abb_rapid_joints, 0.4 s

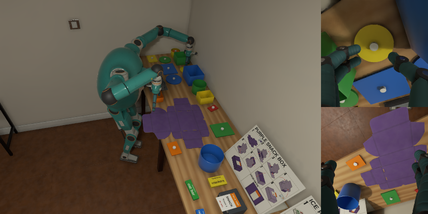R joints 106 109 -66 120 121 -106 -50, 300 -378 303, 0 0 -100, 0 100 0, 126, tips 0 -75 146, 12 74 147, -12 74 147. L joints 77 84 -71 83 98 -82 100, 485 465 86, 0 0 -100, -11 -99 0, 46, tips 0 32 146, 12 -31 146, -12 -31 146. Torso joints 476. Base. Camera 423 -1399 1241, -6 72 -69, 99 14 5
T_ROB_R: MoveAbsJ [105.8,109.0,-65.6,119.8,120.5,-105.9,-50.0], vmax, fine, tool0;
T_ROB_R: g_MoveTo 126.1;
T_ROB_R: Set_thumb [0.0,-74.9,145.6];
T_ROB_R: Set_index [11.5,73.7,146.7];
T_ROB_R: Set_middle [-11.5,73.7,146.7];
T_ROB_L: MoveAbsJ [76.9,84.0,-70.8,82.7,97.8,-82.1,99.9], vmax, fine, tool0;
T_ROB_L: g_MoveTo 45.6;
T_ROB_L: Set_thumb [0.0,32.0,145.8];
T_ROB_L: Set_index [11.5,-30.6,146.1];
T_ROB_L: Set_middle [-11.5,-30.7,146.1];
Set_torso [476.1];
Set_base [0.0,0.0,0.0];

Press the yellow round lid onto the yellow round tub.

T_ROB_L: MoveAbsJ [73.4,83.6,-71.3,84.0,96.7,-78.0,100.5], vmax, fine, tool0;
T_ROB_L: g_MoveTo 34.7;
T_ROB_L: Set_thumb [0.0,25.0,144.8];
T_ROB_L: Set_index [11.5,-26.6,147.1];
T_ROB_L: Set_middle [-11.5,-25.4,146.3];
Set_base [-0.1,-0.3,0.0];
